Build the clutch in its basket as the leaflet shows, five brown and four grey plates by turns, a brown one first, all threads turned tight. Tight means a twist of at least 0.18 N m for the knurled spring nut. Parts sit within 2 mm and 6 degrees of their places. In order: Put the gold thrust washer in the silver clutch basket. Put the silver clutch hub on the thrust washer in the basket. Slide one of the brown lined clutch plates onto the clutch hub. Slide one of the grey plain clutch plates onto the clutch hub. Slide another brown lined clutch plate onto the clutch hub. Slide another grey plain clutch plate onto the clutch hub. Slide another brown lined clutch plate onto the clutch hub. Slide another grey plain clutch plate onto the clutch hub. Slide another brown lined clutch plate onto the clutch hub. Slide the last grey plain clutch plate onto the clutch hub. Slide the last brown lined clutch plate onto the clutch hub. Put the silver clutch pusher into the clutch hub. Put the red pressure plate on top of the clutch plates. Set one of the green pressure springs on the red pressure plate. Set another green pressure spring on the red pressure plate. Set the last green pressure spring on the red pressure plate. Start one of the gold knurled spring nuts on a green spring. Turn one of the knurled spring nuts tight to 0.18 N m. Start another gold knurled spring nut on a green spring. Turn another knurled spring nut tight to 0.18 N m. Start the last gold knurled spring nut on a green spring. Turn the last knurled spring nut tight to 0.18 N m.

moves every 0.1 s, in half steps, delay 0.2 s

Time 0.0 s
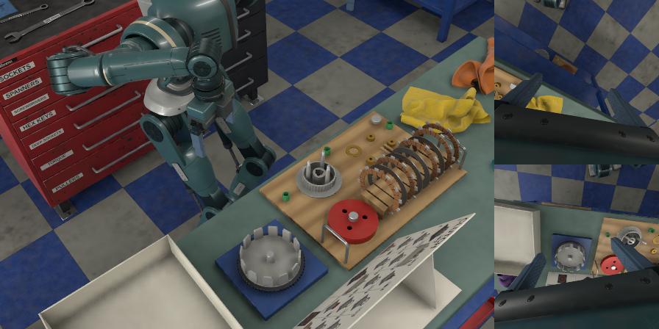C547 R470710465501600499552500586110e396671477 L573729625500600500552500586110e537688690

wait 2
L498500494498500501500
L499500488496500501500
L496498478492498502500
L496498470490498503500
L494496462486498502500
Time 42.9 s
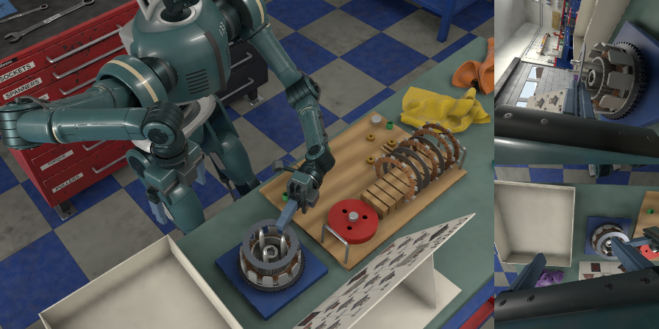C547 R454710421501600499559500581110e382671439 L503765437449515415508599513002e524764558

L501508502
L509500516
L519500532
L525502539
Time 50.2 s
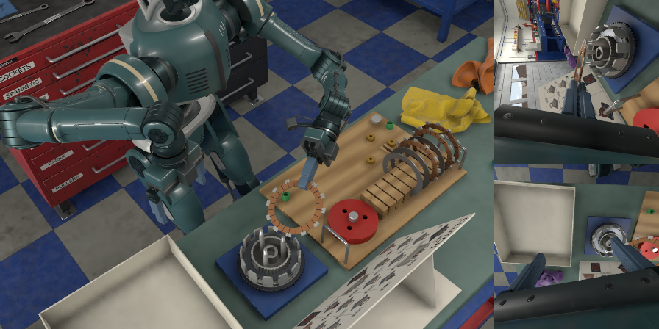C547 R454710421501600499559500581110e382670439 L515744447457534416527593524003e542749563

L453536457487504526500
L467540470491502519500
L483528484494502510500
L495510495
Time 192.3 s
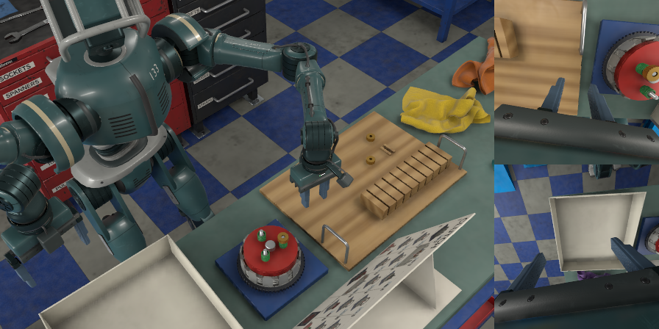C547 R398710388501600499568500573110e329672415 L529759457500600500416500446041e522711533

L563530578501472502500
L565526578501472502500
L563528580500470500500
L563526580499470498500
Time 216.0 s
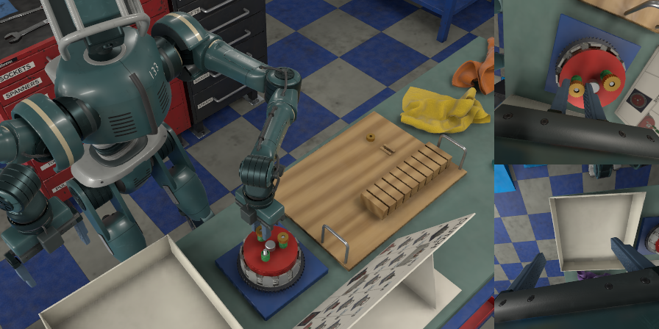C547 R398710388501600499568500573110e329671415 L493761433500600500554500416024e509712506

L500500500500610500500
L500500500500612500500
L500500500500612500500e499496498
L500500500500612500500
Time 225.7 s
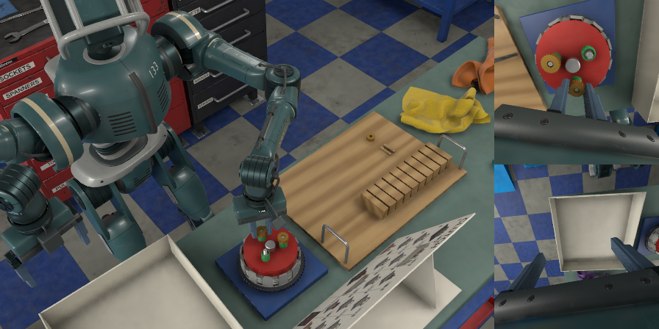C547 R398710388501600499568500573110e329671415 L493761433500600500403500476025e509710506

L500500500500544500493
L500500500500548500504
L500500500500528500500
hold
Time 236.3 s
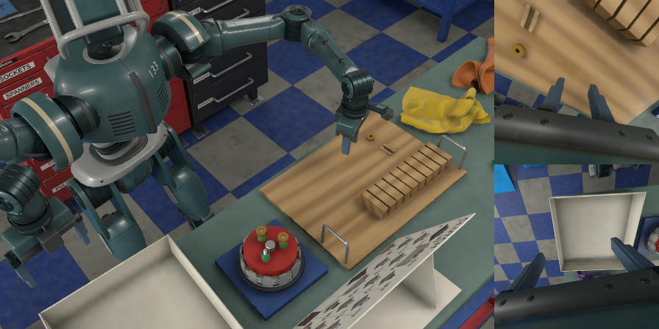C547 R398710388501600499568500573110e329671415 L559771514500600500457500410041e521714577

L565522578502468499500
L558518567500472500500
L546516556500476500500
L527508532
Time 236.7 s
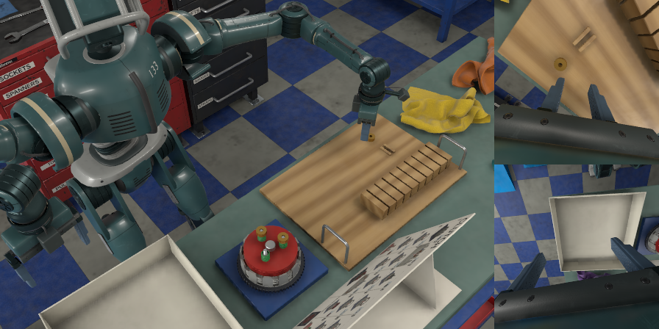C547 R398710388501600499568500573110e329671415 L571775529500600501476501403041e519715582

hold
L500500500
hold
L500504500500498500500
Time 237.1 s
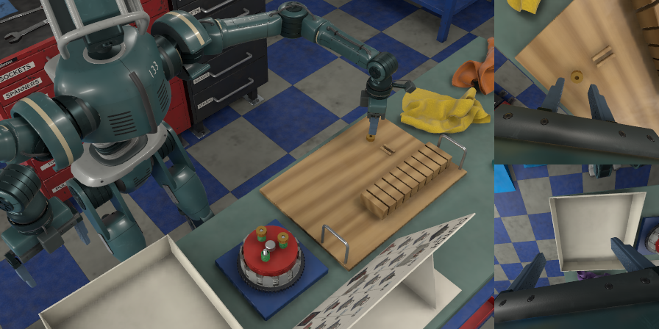C547 R398710388501600499568500573110e329671415 L574776533500600501482501402041e519715582

L499524498
L498546499e499506498
L498556499
L500548500
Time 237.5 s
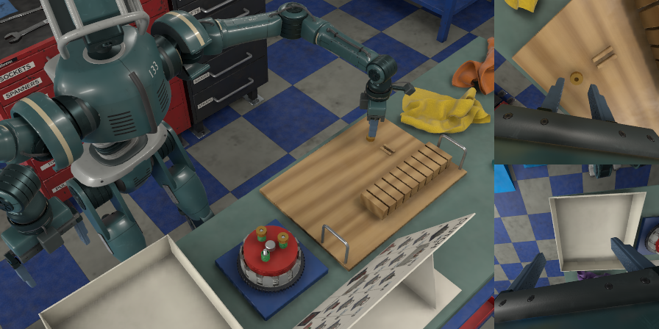C547 R398710388501600499568500573110e329671415 L574781533500600501483501402041e519716582

L500530500
hold
hold
L500500500500500500460
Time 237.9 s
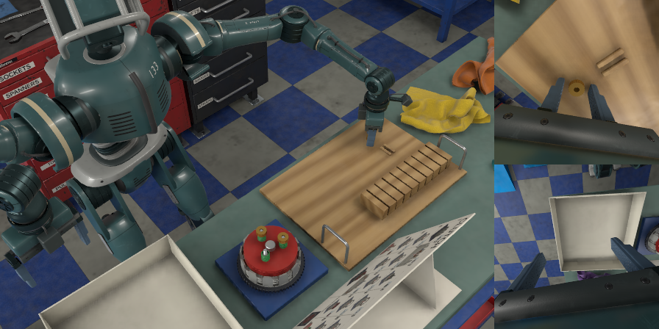C547 R398710388501600499568500573110e329671415 L574788533500600501482501402041e519718581

hold
hold
hold
hold
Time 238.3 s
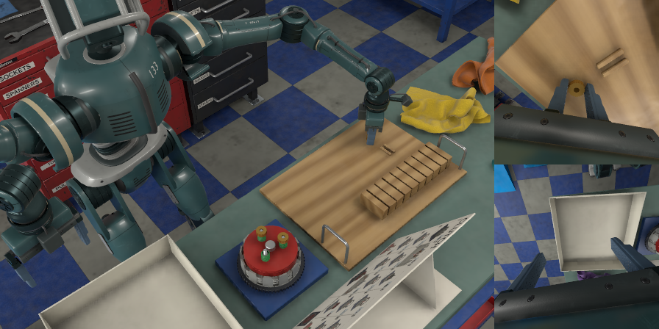C547 R398710388501600499568500573110e329671415 L574788533500600501482501402025e519718581

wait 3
L486480479500494500500
L469462455500486500500
L452458432500478500500
L442466418500472500500
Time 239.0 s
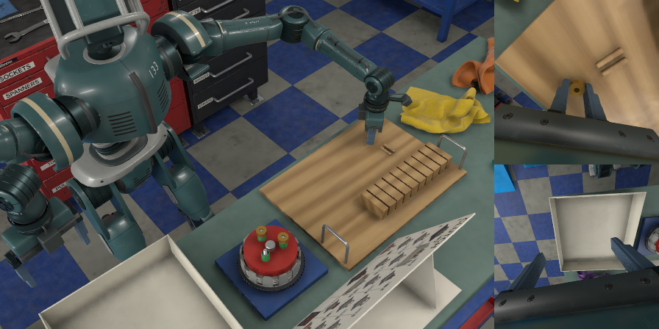C547 R398710388501600499568500573110e329671415 L572785530500600501486501401025e520717580

L436470412500470500500
L437470414500470500500e513490463
L437470414500470500500
L438470411501470502500
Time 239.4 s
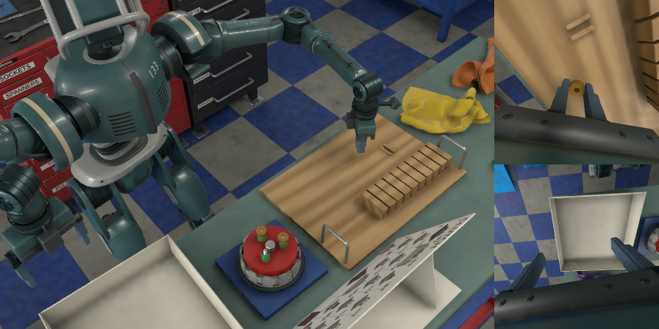C547 R398710388501600499568500573110e329671415 L560778512501600501506501400025e522716574

L438470411501470502500
L436470412500470500500
L436470412500470500500
L437470414498470501500
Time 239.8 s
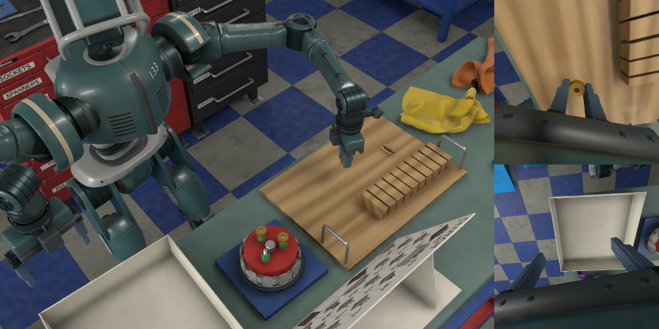C547 R398710388500600499568500573110e329671415 L547771493500600501528501404025e524715562

L439470413498470501500e501488427
L436470412500470500500e496486418
L436470412500470500500e491488415
L436470412500470500500e486486412
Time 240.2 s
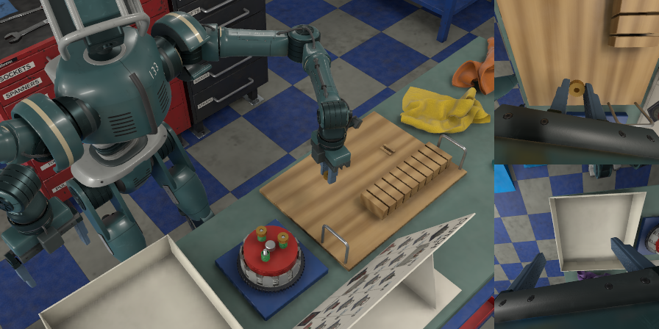C547 R398710388501600499568500573110e329671415 L532764472500600501550500414025e524713546

L439470413500472500500
L439470413500472500500
L439468413498470501500
L436470412498470501500
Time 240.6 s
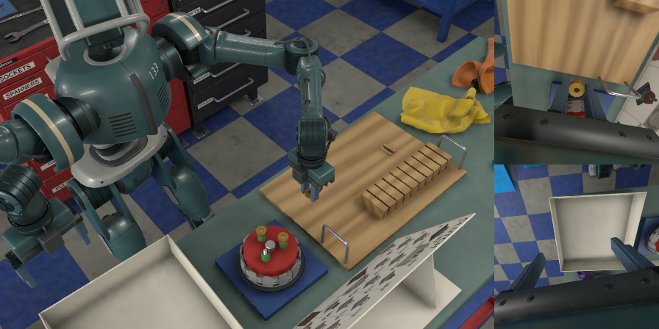C547 R398710388500600499568500573110e330672415 L520759455500600501566500425025e520710527

L436470412498470501500
L436470412500470500500e442472410
L437472414500470500500
L440482417498472501500
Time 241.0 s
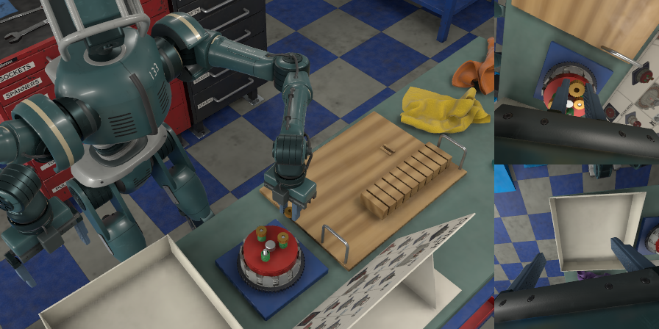C547 R398710388501600499568500573110e329671415 L507752436500600500581500441025e510706507

L456516437498480501500
L475542461499480498500
L491536484499448498500
L499514496498412501500
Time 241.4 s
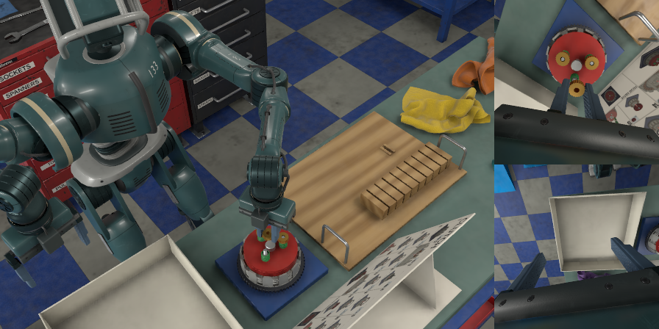C547 R398711388501600499568500573110e329671415 L496752421500600500590500457025e498706494

Re500502500 L502500501498392501500e502500501
L501500502501388502500
L500500500501386502500
L500500500500388500500
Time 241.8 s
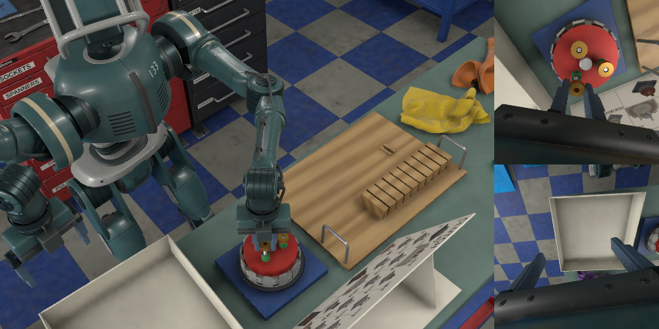C547 R398710388501600499568500573110e329671415 L495755420500600500598500520025e498707494

Re500500500 L501500502502388499500e500496500
L501500502500386500500
L500500500500386500500
L500500500501388502500
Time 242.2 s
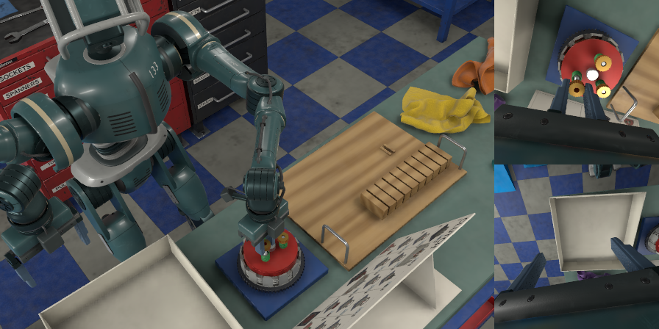C547 R398710388501600499568500573110e329671415 L495755420500600500551500586025e498707494

L500500500501388502500
L501500502500394500500e502498501
L500500500499432498500
L500498500
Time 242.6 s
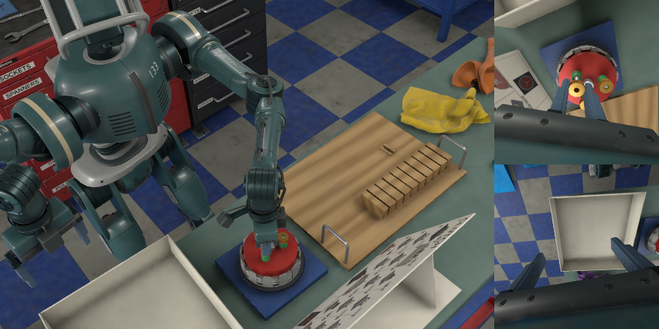C547 R398710388501600499568500573110e329671415 L495755420500600500471499596025e498708494

L500500500500496500500
hold
L500500500
L500510500
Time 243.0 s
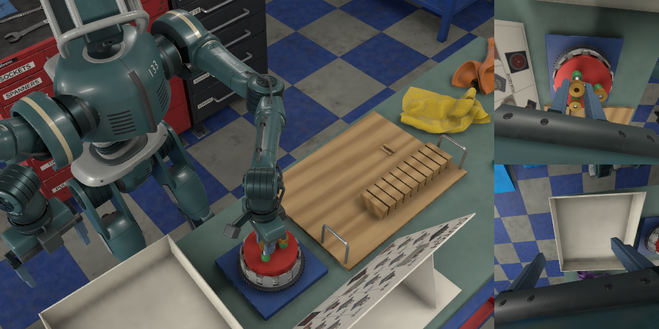C547 R398711388501600499568500573110e329671414 L495755420500600500452500588025e498708494

L498520501
L500524500
L500522500
L500514500
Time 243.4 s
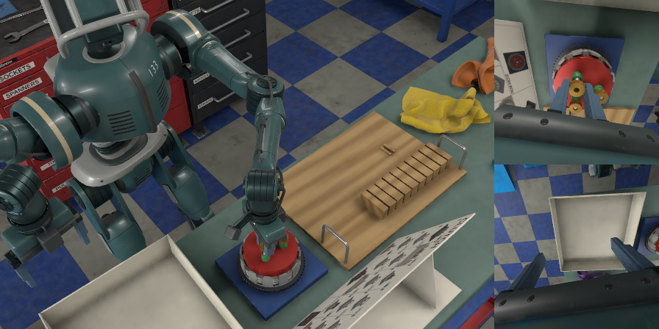C547 R398710388501600499568500573110e329671414 L495758420500600500453500588025e498710494

hold
hold
L502502499500542500500
L502502499500586500500
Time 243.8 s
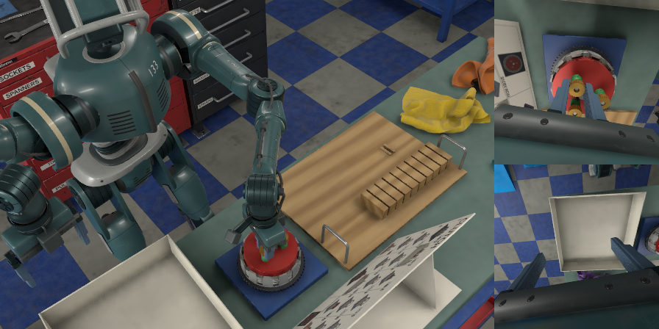C547 R398710388501600499568500573110e329671414 L495760420500600500453500588025e498711494

L502502499500604500500
L502502499500604500500e502492501
L502502499500604500500
L502502499500604500500
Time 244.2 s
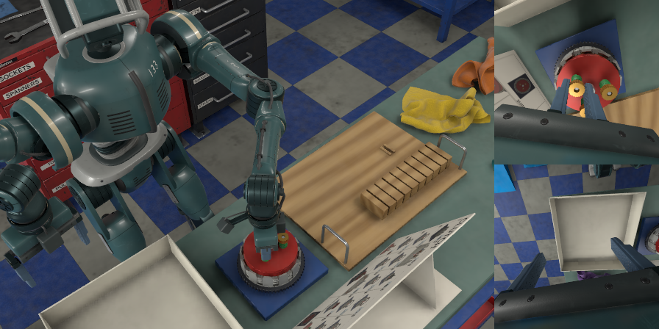C547 R398710388501600499568500573110e329671415 L495760420500600500510500599025e498710494

L500502500500606500500
L500502500500606500500
L500502500500604500500e502492499
L500502500500604500500
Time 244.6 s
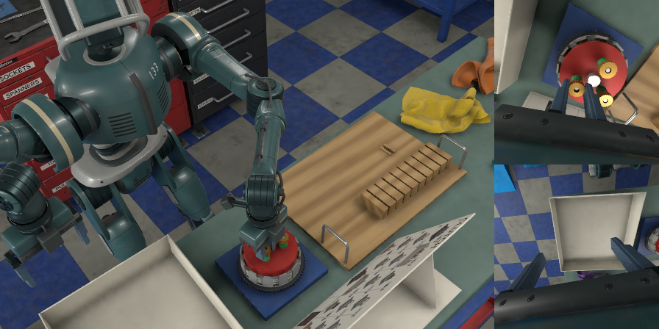C547 R398710388501600499568500573110e329672415 L495760420500600500577500564025e498710494

L500502500500606500500
L500502500500606500500
L500502500500604500500
L500502500500604500500
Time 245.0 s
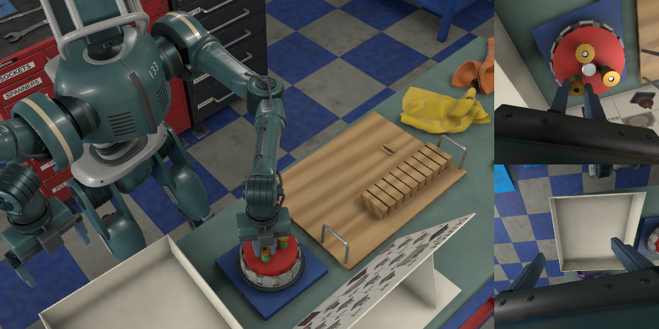C547 R398710388501600499568500573110e329671415 L495760420500600500599500483025e498710494

L500502500500606500500e502494501
L500502500500606500500
L500502500500606500500
L500502500500606500500
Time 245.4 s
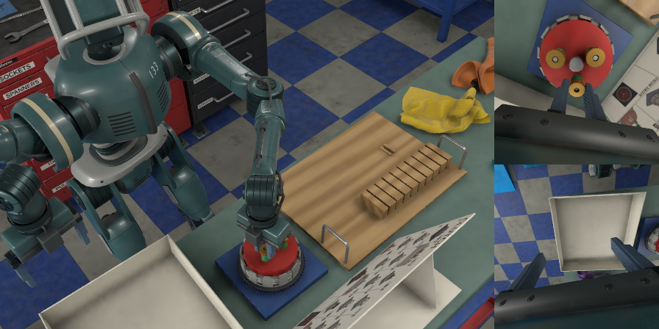C547 R398710388501600499568500573110e329671415 L495760420500600500566500425025e498709494

L500502500500606500500
L500502500500604500500e502496501
L500502500500604500500
L502502499500606500500
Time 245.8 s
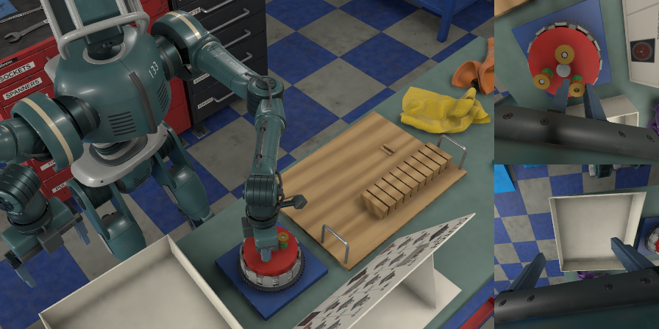C547 R398710388501600499568500573110e329671415 L495760420500600500494500400025e498709494

L502502499500606500500
L502502499500604500500e502498499
L502502499500604500500
L502502499500598500511
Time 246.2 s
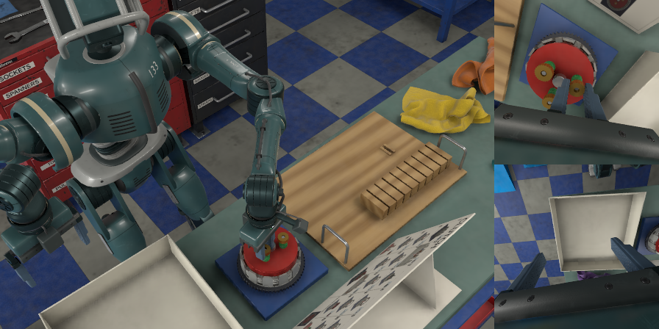C547 R398710388501600499568500573110e329671415 L495760420500600500426500432025e498709494

L502502499500562500500
hold
L500500500500504500500
L498498501500494500500
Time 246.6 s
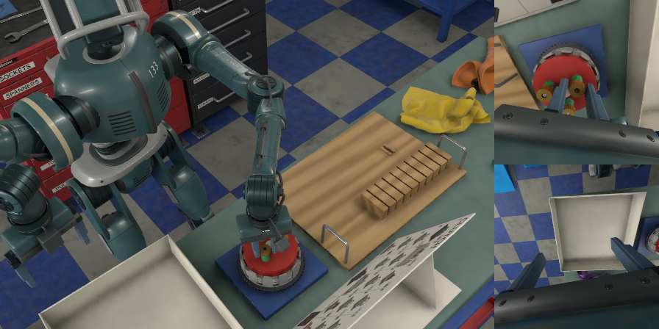C547 R398710388501600499568500573110e329671415 L495761420500600500402500482036e498709494

L498500501500454500500e502496499
L500500500500412500500
L500500500500392500500
L500500500500390500500e502500499
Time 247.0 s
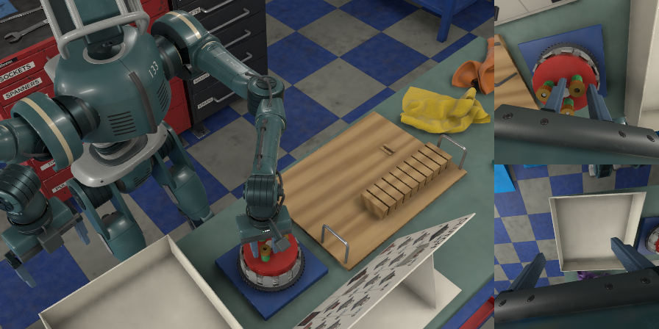C547 R398710388501600499568500573110e329671415 L495761420500600500408500461036e498709495

L500500500500390500500
L500498500500388500500
L500500500500388500500
Re500502500 L500500500500390500500e500496500
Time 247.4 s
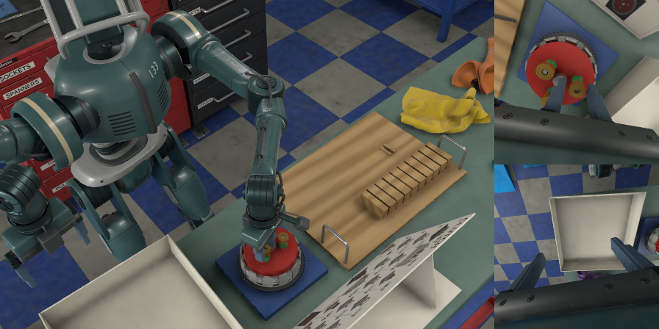C547 R398710388501600499568500573110e329671415 L495761420500600500465500406036e498709495

L500500500500390500500
L500498500500388500500
L498500501501388502500
L500500500501390502500e499502498
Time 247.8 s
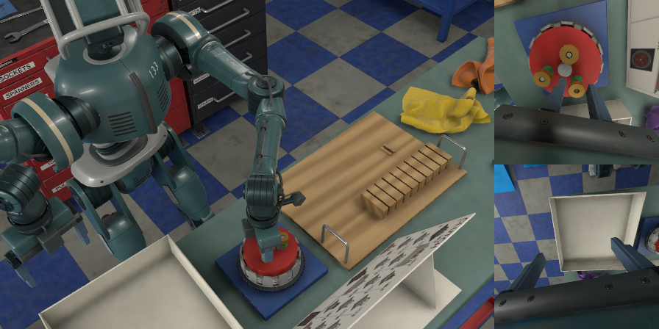C547 R398710388501600499568500573110e329671415 L495761420500600500544500410036e498709495

L500500500500390500500
L499500498500390500500
Re500500500 L500500500500388500500e498498499
L500500500502388499500
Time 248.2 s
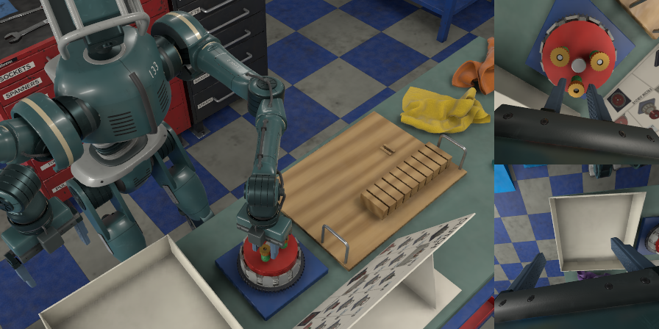C547 R398710388501600499568500573110e329671415 L495761420500600500598500481036e498710495

L500500500500388500500
L498500501500390500500
L501500502501390502500e502496499
L500500500500390500500
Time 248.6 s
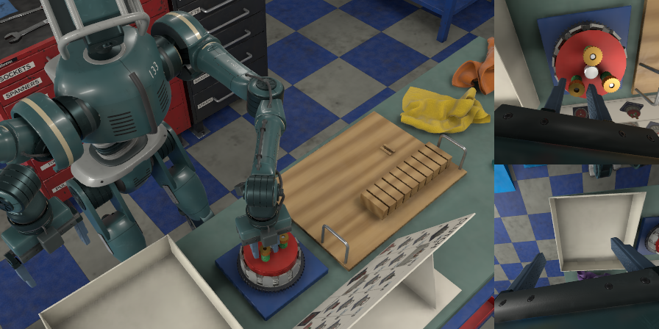C547 R398710388501600499568500573110e329671415 L495761420500600500586500550036e498710494

L500500500500388500500
L498500501500388500500
L500500500500388500500
L500500500500390500500e499502498
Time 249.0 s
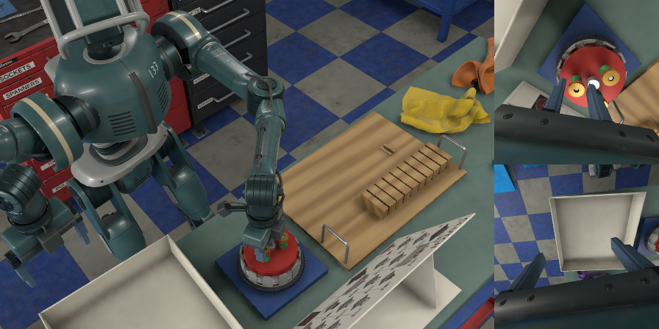C547 R398710388501600499568500573110e329671415 L495760420500600500523500597036e498711494

L500500500500390500500
L500500500500390500500
L499500498500388500500e498502501
L499500498500396500500
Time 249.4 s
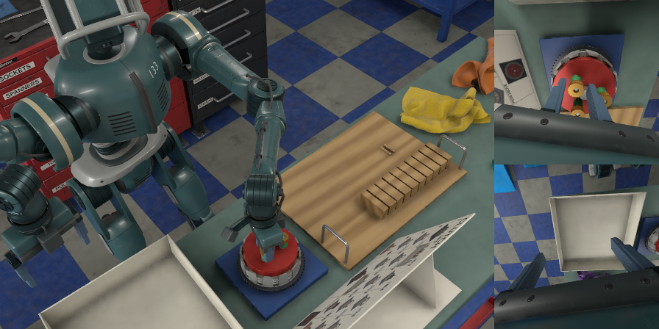C547 R398710388501600499568500573110e329671415 L495760420500600500445500583036e498712494

L500500500500434500500
hold
L500500500500496500500
L500500500500500500484
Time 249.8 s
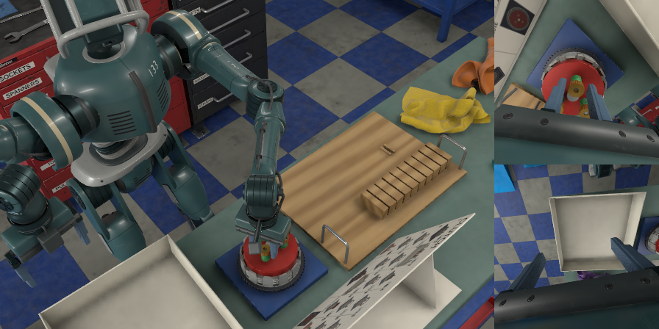C547 R398710388501600499568500573110e329671414 L495760420500600500407500537036e498712494

hold
hold
hold
hold
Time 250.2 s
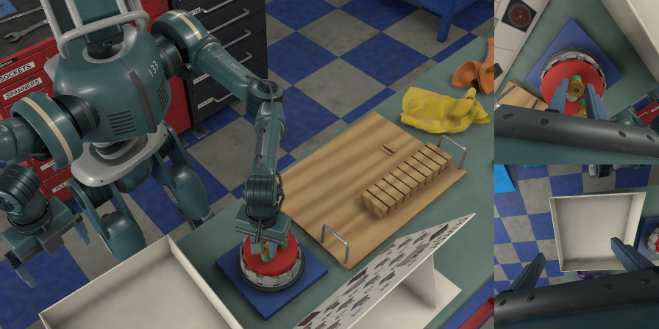C547 R398710388501600499568500573110e329671414 L495760420500600500407500537025e497712494

L500500500500500500493
L500500500500500500504
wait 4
L500500500500546500500
L500500500500592500500e502490501
L500500500500610500500
L500500500500610500500
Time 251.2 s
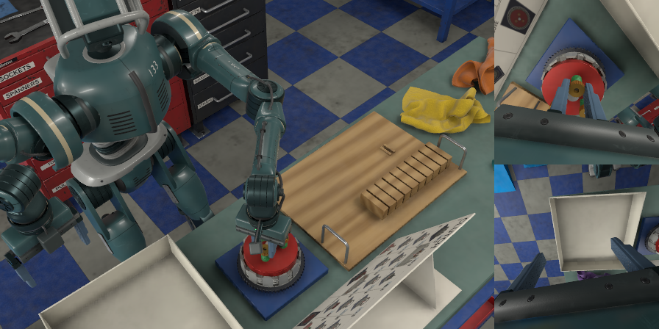C547 R398710388501600499568500573110e329672415 L495760420500600500418500557025e498711494

L500500500500612500500
L500500500500612500500
L500500500500610500500e500494500
L500500500498610501500
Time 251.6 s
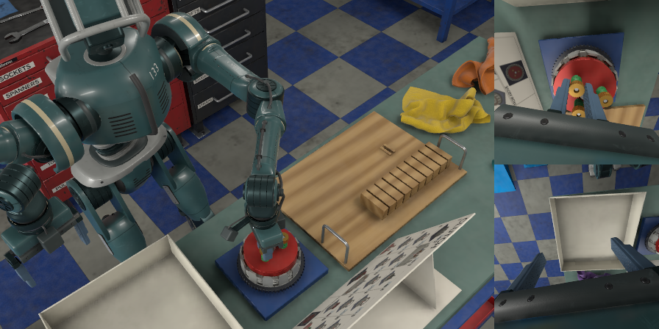C547 R398710388501600499568500573110e330672415 L495761420500600501485499599025e498711494

L500500500498612501500
L500500500500612500500
Re500502500 L500500500500610500500e500494500
L500500500500612500500
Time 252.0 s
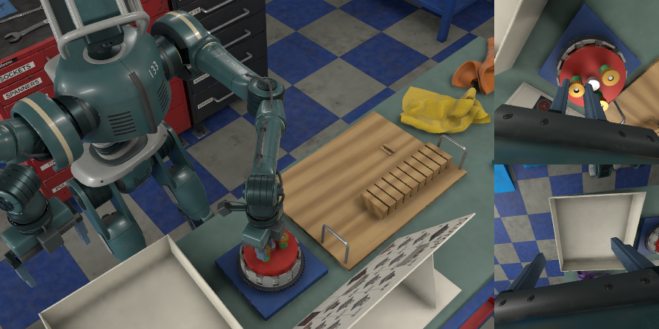C547 R398710388501600499568500573110e329671415 L495761420500600500562500579025e498711494

L499500498500612500500
L499500498500612500500
L499500498498610501500e502494501
L499500498498610501500
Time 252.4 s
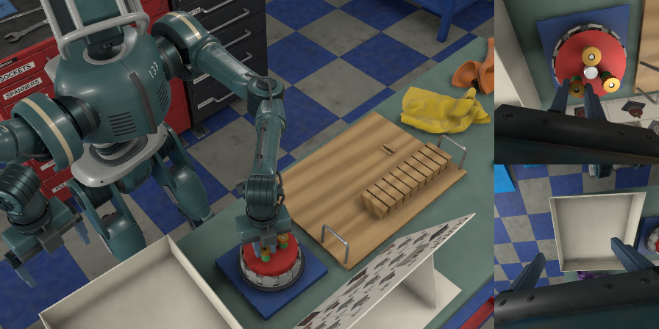C547 R398710388501600499568500573110e329672415 L495761420500600501600500509025e498710494

L498500499500612500500
L498500499500612500500
L498500499500612500500
L498500499498612501500e502496499
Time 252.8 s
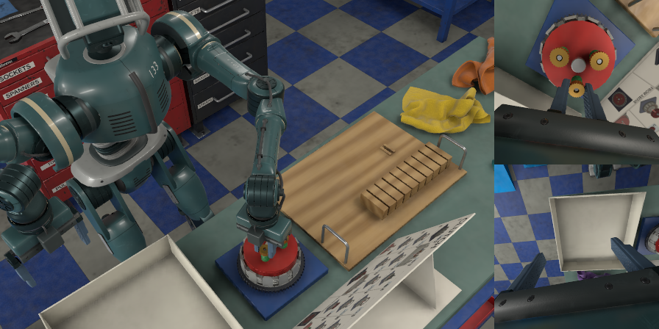C547 R398710388501600499568500573110e329671414 L495761420500600501575500433025e498710494

L498500499498612501500
L498500499500612500500
L498500501500610500500
L498500501500612500500e502496499
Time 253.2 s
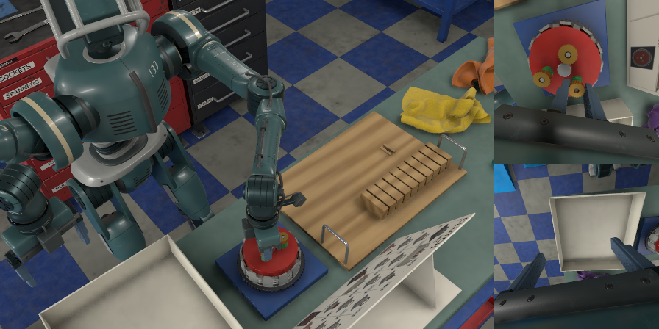C547 R398710388501600499568500573110e329671414 L495761420500600500502500400025e498709494

L498500501500612500500
L498500501500612500500
L498500501500612500500
L498500501500604500511e502496499
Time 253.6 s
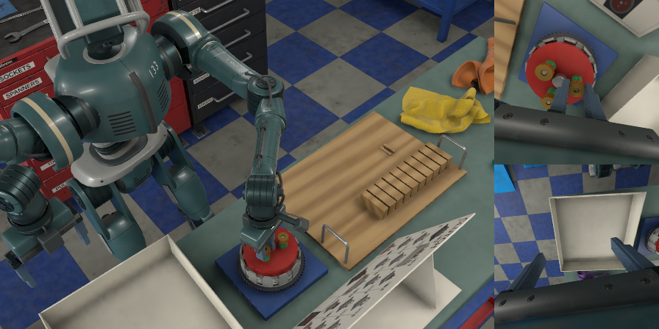C547 R398711388501600499568500573110e329671414 L495761420500600500428501430025e498709494

L498500501501566502500
hold
hold
L500500500500492500500
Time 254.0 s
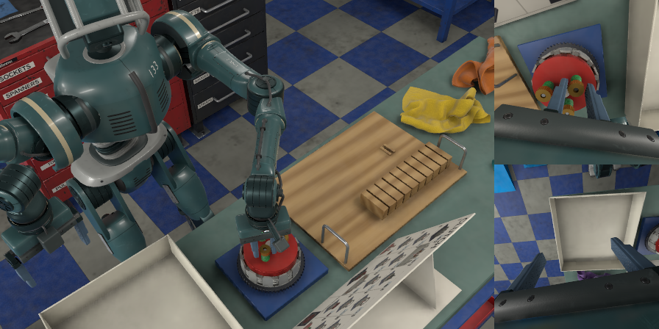C547 R398710388501600499568500573110e329671414 L495761420500600501401500483036e498709494

L500500500499454498500
L500500500500414500500
L502500499500394500500e502500499
L502500501500388500500
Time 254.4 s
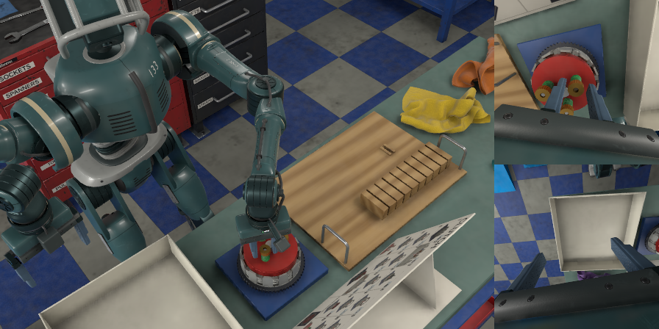C547 R398710388501600499568500573110e329671414 L495761420500600500408500462036e498709494

L500500500500388500500
Re500502500 L500500500500388500500e500498500
L500500500500390500500
L500500500500390500500
